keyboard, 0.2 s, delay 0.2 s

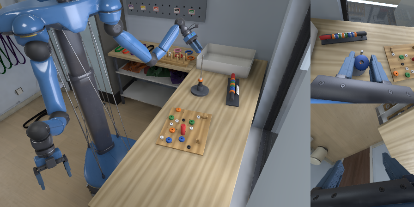R -459 762 473, 11 93 -36, 78 15 61, 94. L 267 648 1385, 57 71 -42, -60 0 -80, 37. Base. Camera 1003, -4 63 78, 100 6 0

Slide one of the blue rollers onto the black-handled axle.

L> d13 f1 s9 x10
